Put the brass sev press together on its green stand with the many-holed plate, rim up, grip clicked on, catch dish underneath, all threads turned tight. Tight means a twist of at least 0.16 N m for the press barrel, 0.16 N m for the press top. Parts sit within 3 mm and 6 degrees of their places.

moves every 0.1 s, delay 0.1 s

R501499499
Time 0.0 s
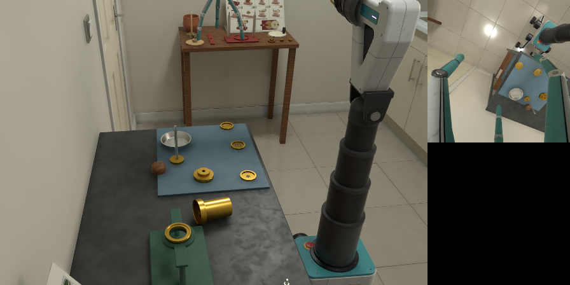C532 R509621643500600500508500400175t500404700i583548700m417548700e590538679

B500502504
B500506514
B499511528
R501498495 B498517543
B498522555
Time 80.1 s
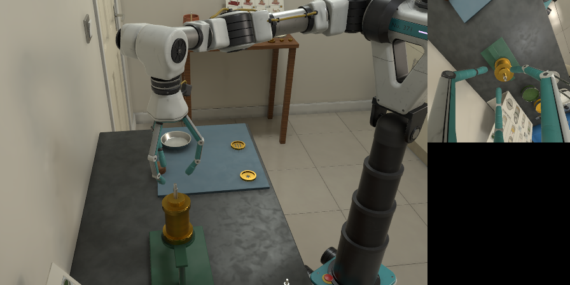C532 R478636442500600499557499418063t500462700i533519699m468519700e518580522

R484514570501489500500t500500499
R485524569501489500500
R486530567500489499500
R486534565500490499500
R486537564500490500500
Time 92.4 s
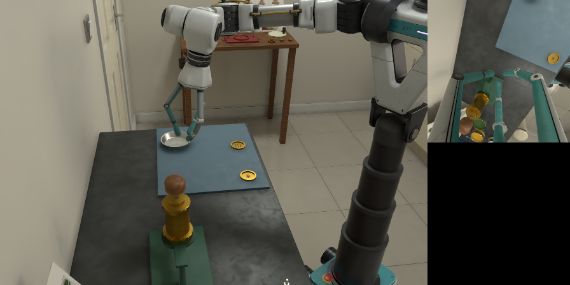C532 R485643491481598497598519496024t500482699i516509700m484509699e515588579

R507529569495518506500
R507530569495519505500
R507531569494518505500
R507531569494518505500
R506531568494518505500
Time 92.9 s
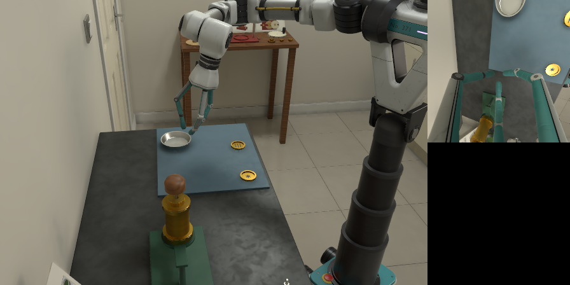C532 R486655519472596495592525470024t500482699i516509700m484509699e528587609

R506532568493518505500
R505533567493518505500
R505535567492517505500
R505535567492517505500
R504537566492517506500
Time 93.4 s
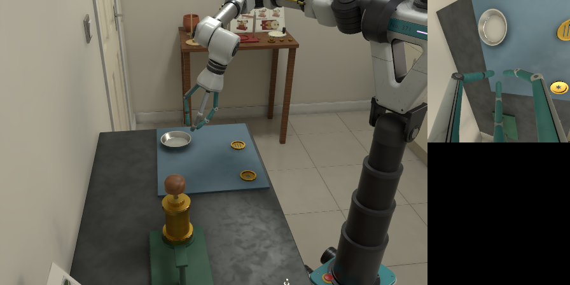C532 R487667544465593494581527448024t500482699i516509700m484509699e546577629

R503538564491517506500
R502539560491516505500
R500536550492514504500
R499530537494511503500
R499520521
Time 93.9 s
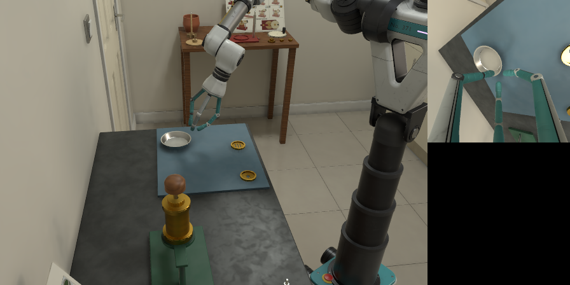C532 R487684571456589492563525426024t500482699i516509700m484509699e558566637

R500510510
hold
R501500500500501500500
hold
hold
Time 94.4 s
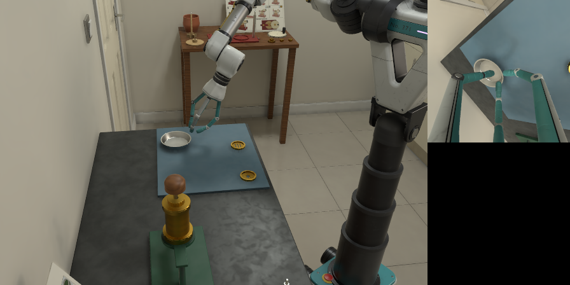C532 R486689577454588492558523422024t500482699i516509700m484509699e558566638

hold
hold
R497508499
R493518499500500501500
R490525498
R489525498
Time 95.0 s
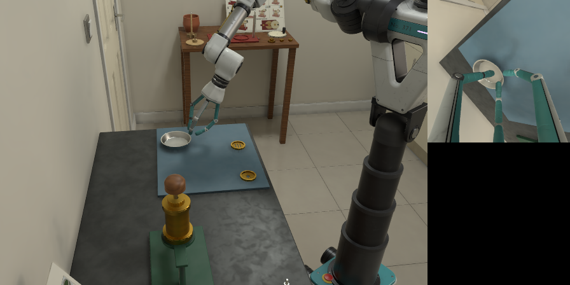C532 R484692576454588492558523422024t500482699i516509700m484509699e557568637

R492517498
hold
hold
Rt500502500i497499500m502499500
Rt500504500i495498500m504498500
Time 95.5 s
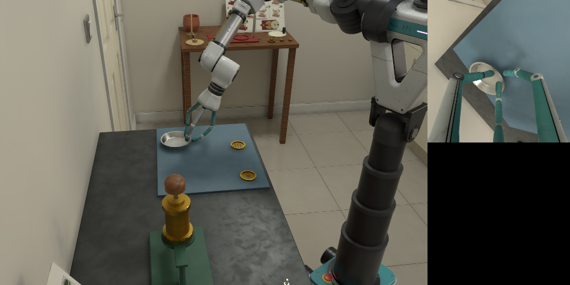C532 R481698576453588492558524422024t500482699i516509700m484509699e553572635

Rt500504500i495497500
Rt500504500i496497500m504498500
Rt500504500i496497500m504498500
Rt500504500i495497500
Rt500504500i495497500m504498500
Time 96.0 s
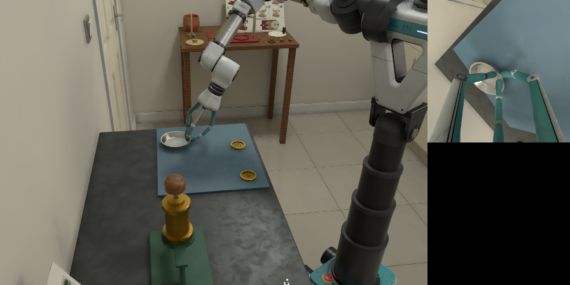C532 R481698576453588492558524422011t500487699i510505700m489506699e553572635

Rt500504500i499500499m504498500
Rt500504500i500500499m504498500
Rt500505500m505498500
Rt500505500m505498500
Rt500501499i498499499m502499499
Rt500505497i491495496m508496496
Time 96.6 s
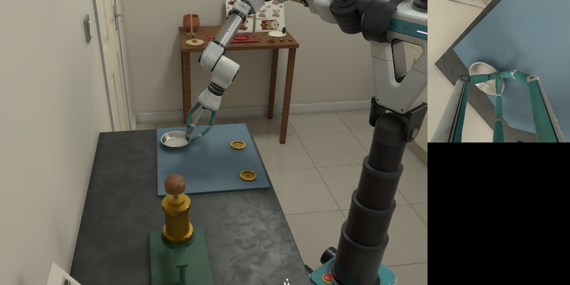C532 R481698576453588492558524422003t500494700i509505700m494503700e553572635

Rt500510495i485491494m514492493
Rt500511496i485491494m514492493
Rt500508497i488493495m511494495
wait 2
R502487499
R503476497
R506468487
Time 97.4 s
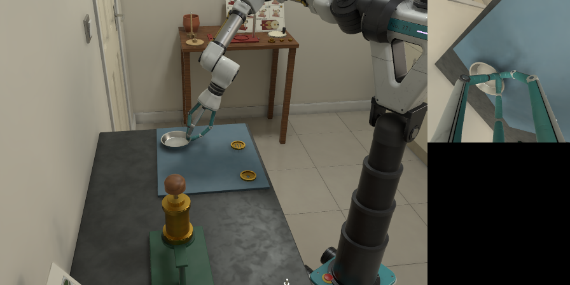C532 R481698576454588492558524422000t500495698i508504699m495502699e553572635

R510466473
R515465458t500509497i488493495m512494495
R518464446t500510496i486492494m514493494
R521465439t500511496i484491494m516492493
R522466436t500512495i484490493m516491492
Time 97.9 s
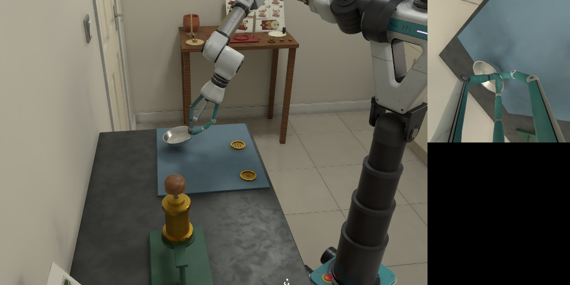C532 R485685565453588492558524422000t500495699i507505699m495502699e554570635

R522467435
R522468435
R523470434
R523471434e463525463
R523472433e461526456
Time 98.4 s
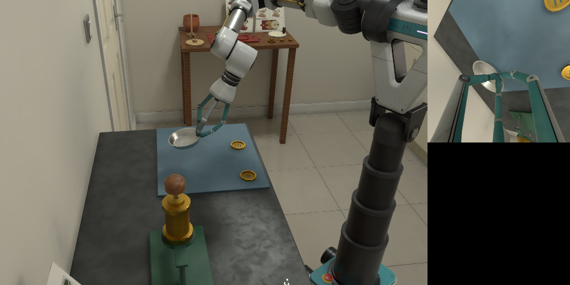C532 R493673540454588492558523422000t500495698i507504699m495502699e544580627

R523473432e459524448
R524476431
R524477431
R524479431
R524481431
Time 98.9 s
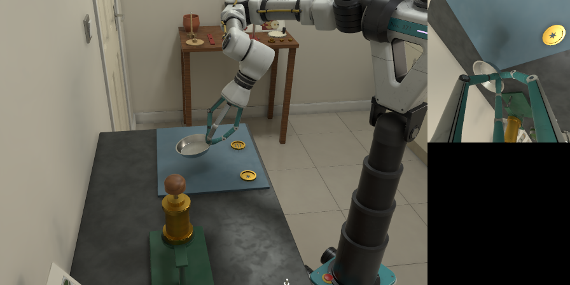C532 R501663513454588492558523422000t500495698i507504699m495502699e527590606

R524484430
R524487429
R525490429e484513420
R525494429e490511421
R525499429e495510423
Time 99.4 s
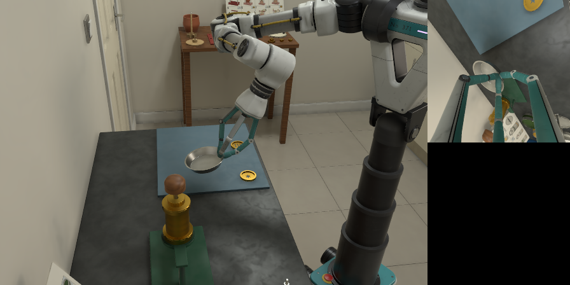C532 R510657485454588493557523422000t500495698i507504699m495502699e516599574

R525505429e501512426
R524514432
R523523434
R521535441
R519546449
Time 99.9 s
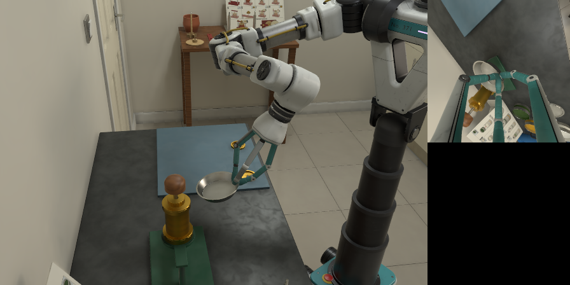C532 R519661457454588493557524422000t500495698i507504699m495502699e516604543

R515555460
R511560471
R507555483
R505545491
R503528497
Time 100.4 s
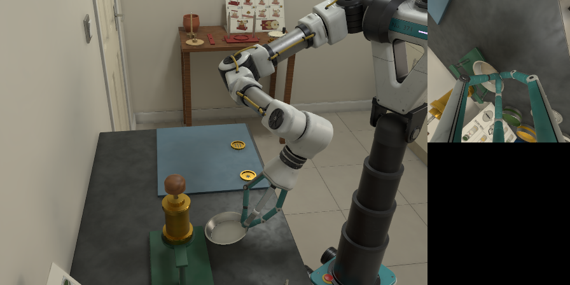C532 R524680442454588493557524422000t500495698i507504699m495502699e524615529

hold
hold
hold
hold
hold
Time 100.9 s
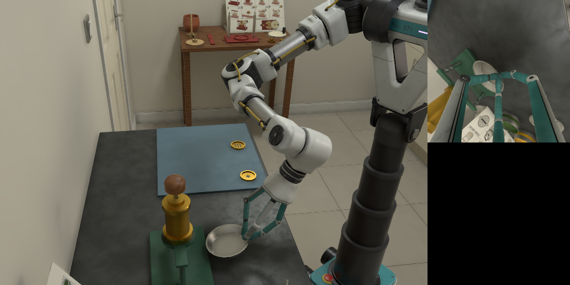C532 R525689441453588493557524422000t500495698i507504699m495502699e525618529

R488500497e497495502
R472501494e495492503
R453502490
R441502488
R438501488
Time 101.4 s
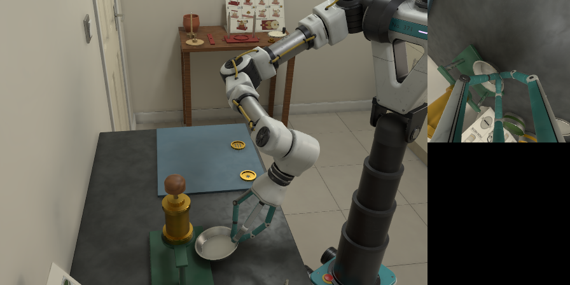C532 R515690439454588493557524422000t500495698i507504699m495502699e524617529

R441501490
R454505492
R467511495
R483516497
R493517498t500509497i488493495m512494495
